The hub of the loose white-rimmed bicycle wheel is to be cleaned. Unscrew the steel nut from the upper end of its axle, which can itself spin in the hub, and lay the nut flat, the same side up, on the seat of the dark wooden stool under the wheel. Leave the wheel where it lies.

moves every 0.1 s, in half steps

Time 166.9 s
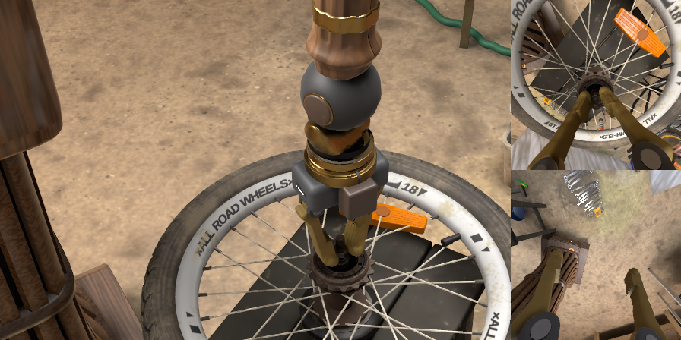C544 R397629290500600500413500451100e369518340 L512675398501600500585499553014e506544404

L500502504500362500500
L500502502500362502500
L500502502500362500500
L500502504500362500500
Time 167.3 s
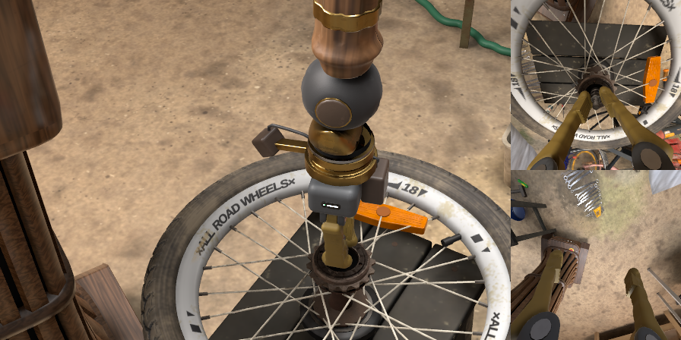C544 R397629290500600500413500451100e369518340 L512675398500600500517500599014e507544406

L500502504500362500500
L500502504500362500500
L499502506500362500500
L499502508500362500500
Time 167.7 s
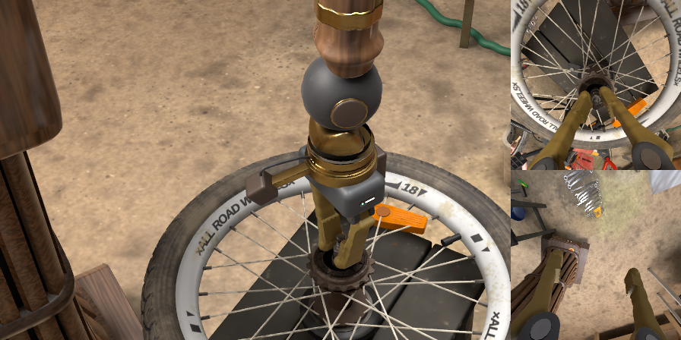C544 R397629290500600500413500451100e369518340 L512675398500600500439500579014e508544407

L497502510500370500500
L497502510502406500500
L497502510502450500512
hold
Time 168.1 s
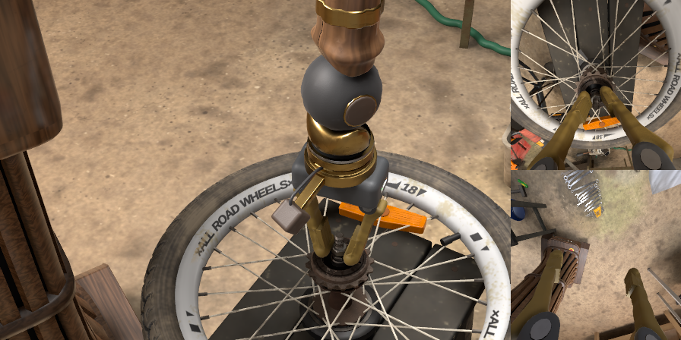C544 R397629290500600500413500451100e369518340 L512675398500600501407499538023e509544408

hold
L499502508
L499500508500508500500
L500500504498546500500
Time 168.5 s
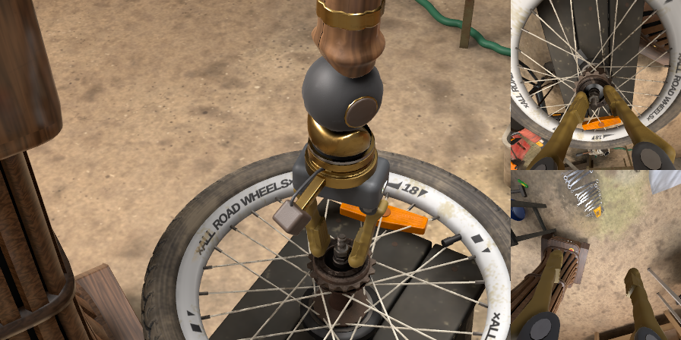C544 R397629290500600500413500451100e369518340 L512675398499600501408499540026e509544408

L500500504498592500500
L500500504498624500500
L499500506500636498500
L500498504500638498500
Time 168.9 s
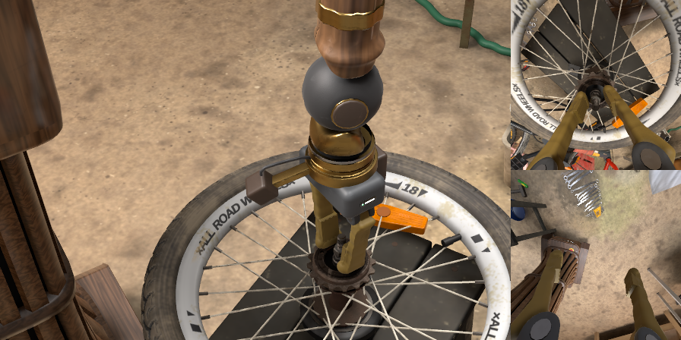C544 R397629290500600500413500451100e369518340 L512675398500600500457500590026e508544407

L500498504500638498500
L500498504500638500500
L500500504500638500500
L500500504500638500500
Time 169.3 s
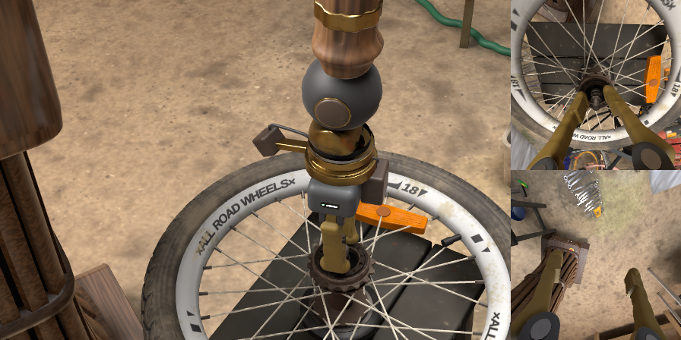C544 R397629290500600500413500451100e369518340 L512675398500600500539500592026e507544406

L500498504500638500500
L500498502500638500500
L500498502500638500500
L500500502500638498500
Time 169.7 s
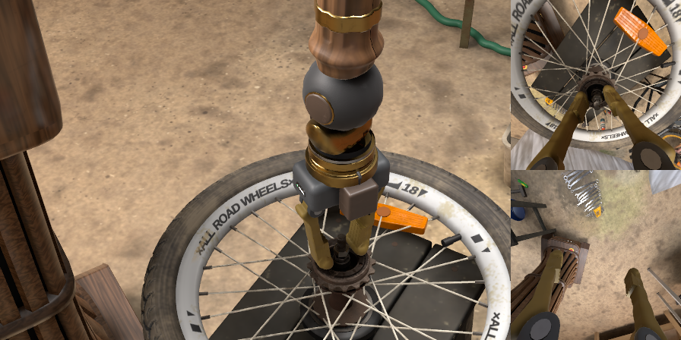C544 R397629290500600500413500451100e369518340 L512675398500600500594500533026e506544405

L500500502500638498500
L500498502500638500500
L500498502500638500500
L500498502500638500500
